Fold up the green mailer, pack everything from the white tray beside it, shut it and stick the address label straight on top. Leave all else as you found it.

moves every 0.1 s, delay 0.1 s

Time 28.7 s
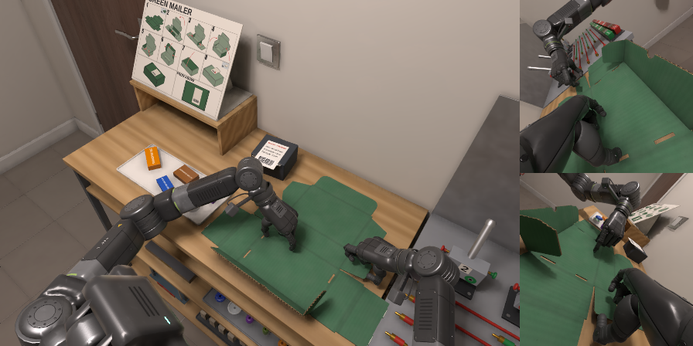C547 R563710364486598515433480571028t517516607i516575608m506543574r490541566l478539560e562676271 L512713386501600501418500557043t516492624i514412625m506456573r490459565l479461559e423691389

R490486510504500504500t499505498
R490488510504499504500t499504499
R495491505502499502500
R501494500
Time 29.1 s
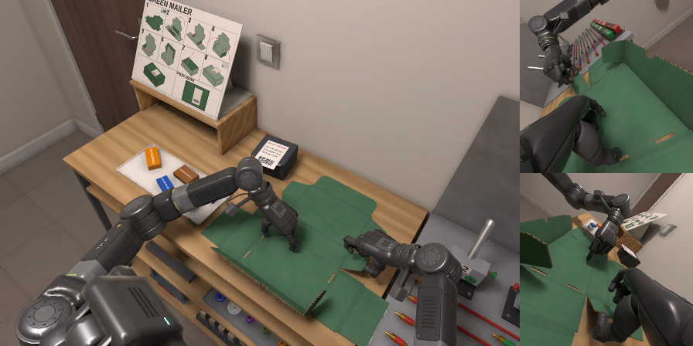C547 R561704366481596520434473570025t518519606i516575608m506543574r490541566l478539560e561674271 L512713386501600501418500557043t516492624i514412625m506456573r490459565l479461559e423691389

R508502493498500498500t498502500
R511510489496500497500t499499500
R511520488495500495500t499498501
R507525491495500495500
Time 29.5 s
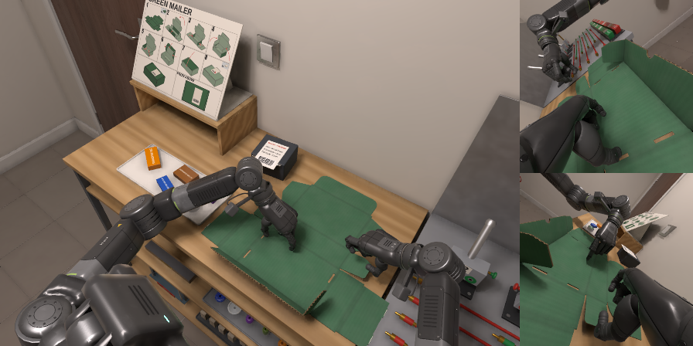C547 R563705365483597518433475570023t516521606i516575608m506543574r490541566l478539560e562674271 L512713386500600501418500557043t516492624i514411625m506456573r490459565l479461559e423691389

R503526494497500497500
R499524498500500500500t500499500e501510497
R495516502502500503500e500508498
R492506506503500503500
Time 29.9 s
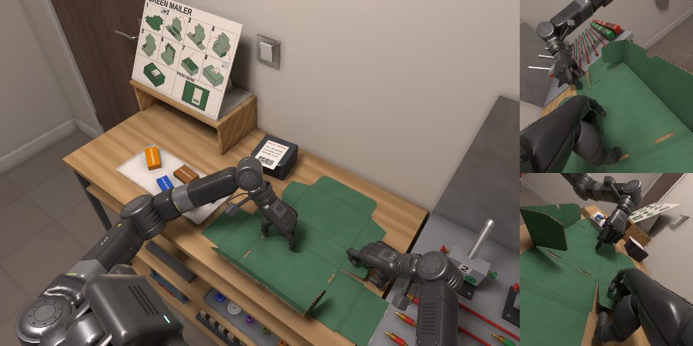C547 R565714362486598514432480571025t516519606i516575608m506543574r490541566l478539560e562677269 L512713386500600501418500557043t516492624i514412625m506456573r490459565l479461559e423691389

R491498509503501503500
R491493510503502503500
R493487510507502506500
R493481509510501509500
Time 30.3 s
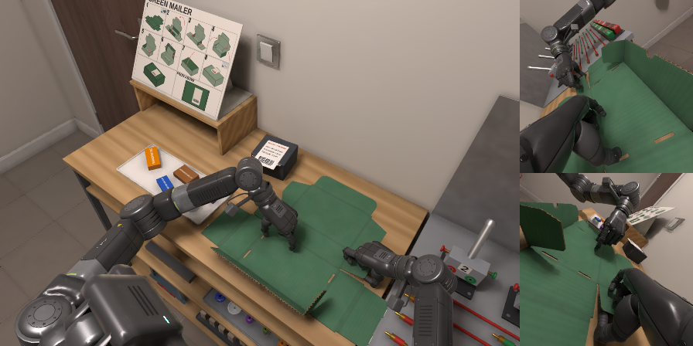C547 R562715364482597518434475571026t516519606i516575608m506543574r490541566l478539560e562679269 L512713386501600501418500557043t516492624i514412625m506456573r490459565l479461559e423691389

R493478509512500511500
R491478511511500510500
R488481514509500508500
R485484516506500506500
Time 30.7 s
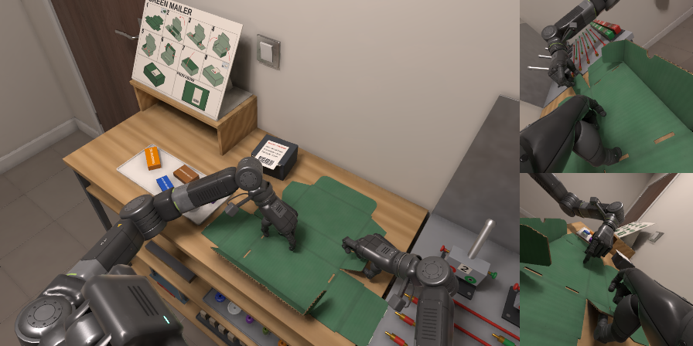C547 R559707368471590531439457567026t516518606i516575608m506543574r490541566l478539560e562681269 L512713386501600501418500557043t516492624i514412625m506456573r490459565l479461559e423691389

R483487517504500504500
R482491517e497496511
R481497517
R480501516
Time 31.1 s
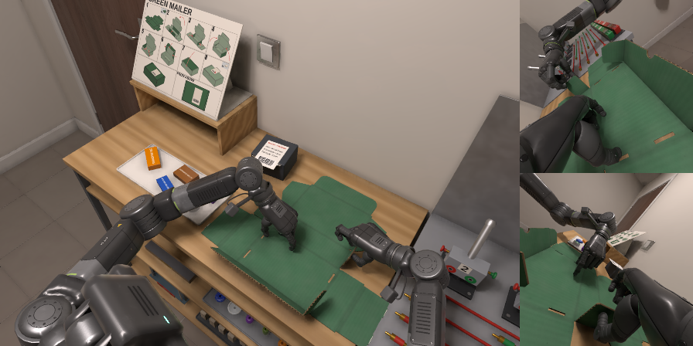C547 R553702374466586537442450564026t516518606i516575608m506543574r490541566l478539560e561682272 L512713386501600501418500557043t516492624i514412625m506456573r490459565l479461559e423691389

R480506515
R481508514
R483512514t500501500
R486513512
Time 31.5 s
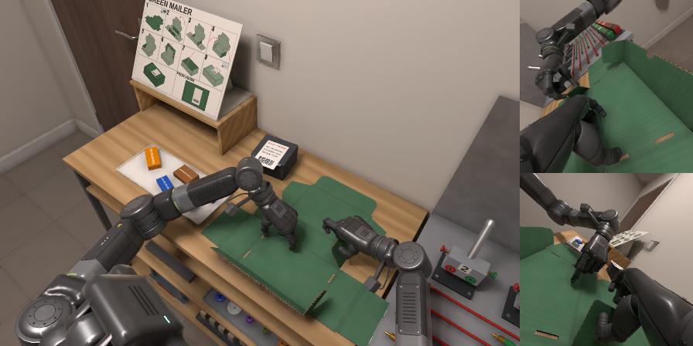C547 R546704380466586537442450564026t516518606i516575608m506543574r490541566l478539560e559683276 L512713386501600501418500557043t516492624i514412625m506456573r490459565l479461559e423691389

R491510507
R496504503
hold
Rt501500500
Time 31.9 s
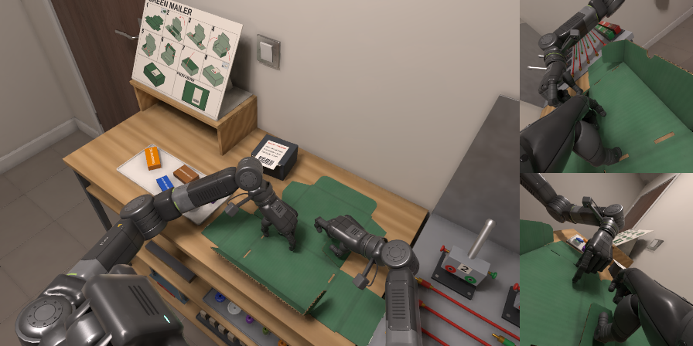C547 R542707383466586537442450564025t516519606i516575608m506543574r490541566l478539560e558685278 L512713386500600501418500557043t516492624i514412625m506456573r490459565l479461559e423691389

hold
R498504501
R495510504
R494513504t500499501
R495509504
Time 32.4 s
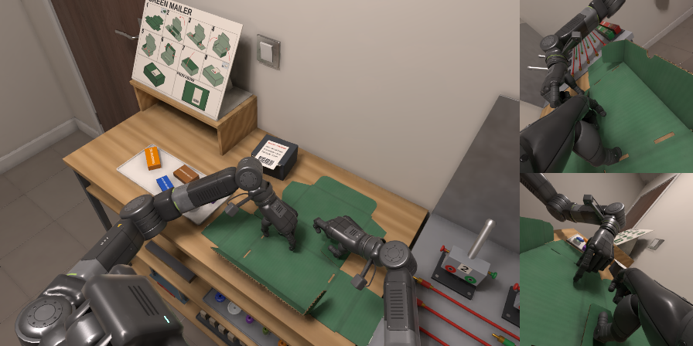C547 R542709384466586537442450564025t517519606i516575608m506543574r490541566l478539560e558685278 L512713386501600501418500557043t516492624i514412625m506456573r490459565l479461559e423691389

R500499500499500499500
R505488496e502489498
R512481490498499498500
R519478485497498497500t500500499
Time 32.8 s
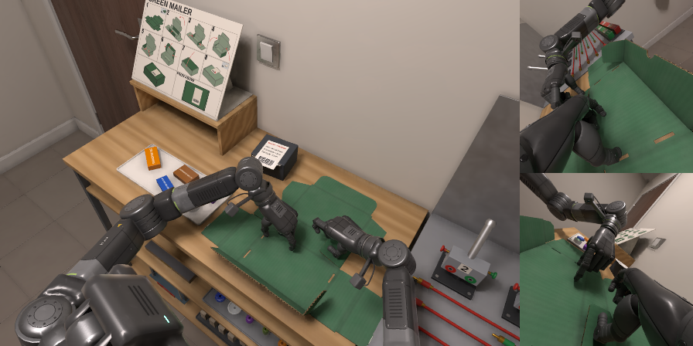C547 R542708383467587536441451564026t516518607i516575608m506543574r490541566l478539560e558685279 L512713386500600501418500557043t516492624i514412625m506456573r490459565l479461559e423691389

R523484480496497497500
R527491478496496497500
R525496472495495495500
R521493464493495492500e509484482
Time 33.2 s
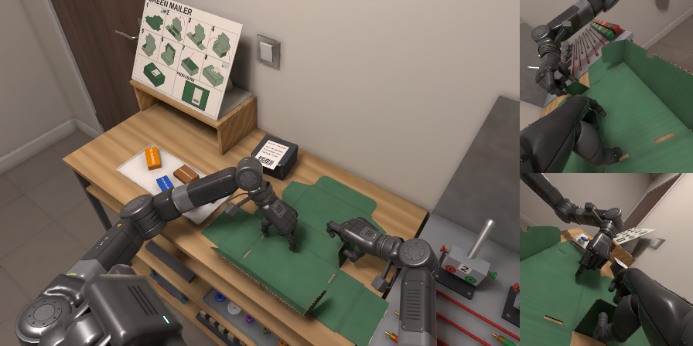C547 R551703376469590531436456564026t517518606i516575608m506543574r490541566l478539560e559680276 L512713386501600501418500557043t516492624i514412625m506456573r490459565l479461559e423691389

R516492456491495490500
R513495452491496491500
R510502451492496492500
R509508452494497494500
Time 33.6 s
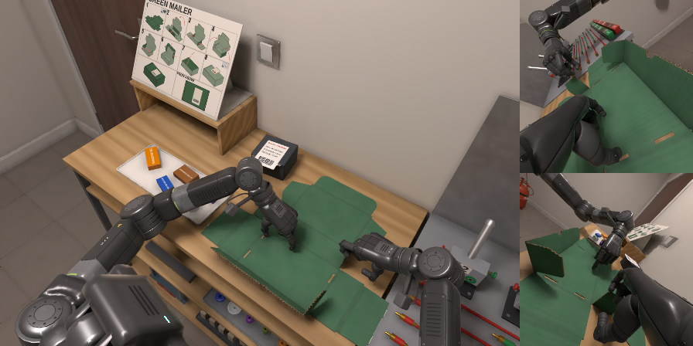C547 R558701359479596520428471563026t517518606i516575608m506543574r490541566l478539560e563674267 L512713386501600501418500557043t516492624i514412625m506456573r490459565l479461559e423691389

R507512452495497495500e508499460
R507514452495497495500
R507514452495497495500
R507514453495498495500
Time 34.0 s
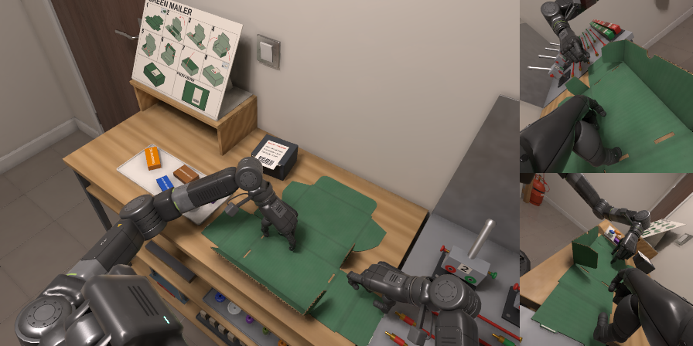C547 R562706340485598513424480562026t517518606i516575608m506543574r490541566l478539560e566674251 L512713386501600501418500557043t516492624i514412625m506456573r490459565l479461559e423691389

R505512462496498497500
R502506479
hold
hold
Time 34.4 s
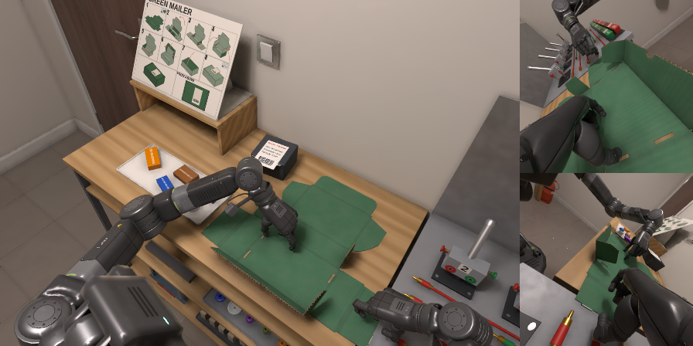C547 R564710327489599509422486561026t517518606i516575608m506543574r490541566l478539560e567675239 L512713386501600501418500557043t516492624i514412625m506456573r490459565l479461559e423691389

hold
hold
R504500507
R510500514500500499500
R512503517
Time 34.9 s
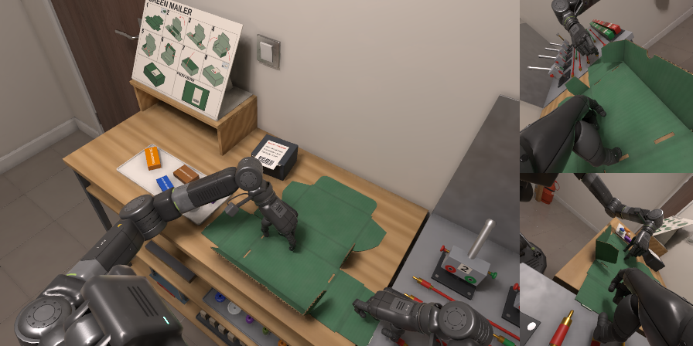C547 R564710328488599509422486561026t517518606i516575608m506543574r490541566l478539560e567675240 L512713386501600501418500557043t516492624i514412625m506456573r490459565l479461559e423691389

R511506516
R505511512e500501513
R499514508
R496515504
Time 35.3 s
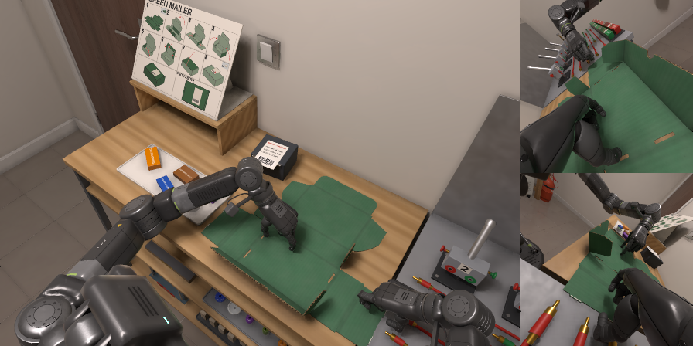C547 R568712334489599509422486561026t517518606i516575608m506543574r490541566l478539560e567676247 L512713386501600501418500557043t516492624i514412625m506456573r490459565l479461559e423691389

R497513502
R498509501
R497504502
R496503503t501500500
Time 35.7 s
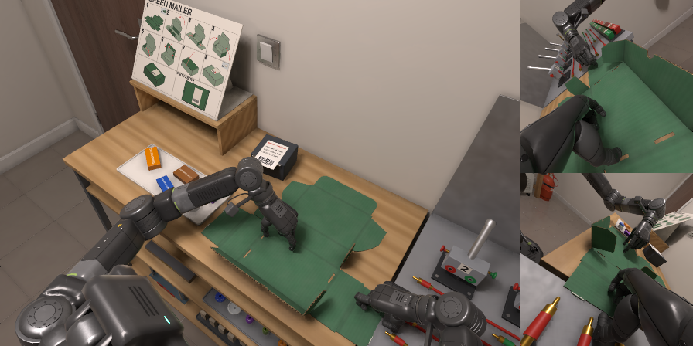C547 R567717335489599509422486561026t517518606i516575608m506543574r490541566l478539560e567677247 L512713386501600501418500557043t516492624i514412625m506456573r490459565l479461559e423691389

R495502504
R494502504
R494502504
R495500503500500501500t500500501
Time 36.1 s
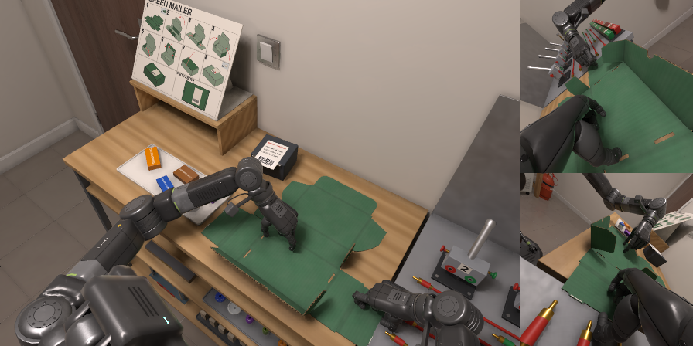C547 R566717336490599509422486561026t517518606i516575608m506543574r490541566l478539560e567677248 L512713386501600501418500557043t516492624i514412625m506456573r490459565l479461559e423691389

R496497503
R496495502501499502500
R496492502502499502500t499502500
R496489502502500503500t499503499
